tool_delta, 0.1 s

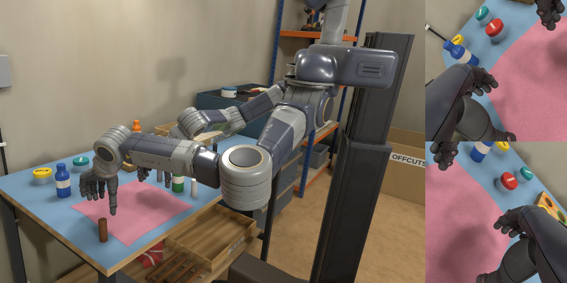R -153 444 854, 0 100 1, -93 -1 37, 77, tips 15 1 124, 21 92 126, 4 93 125, -12 93 122, -27 91 108. L -258 444 713, 0 100 1, 64 1 -77, 76, tips 15 -1 124, 21 -92 125, 4 -92 126, -12 -93 121, -28 -94 107. Base. Camera 501, 2 33 94, 100 -7 0

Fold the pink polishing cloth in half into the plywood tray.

R499500518t500501500i500500500m500500500r500500500l499503499 L500499517500500500499t500500500i500500500m500500500r500500500l500500500 B500500500
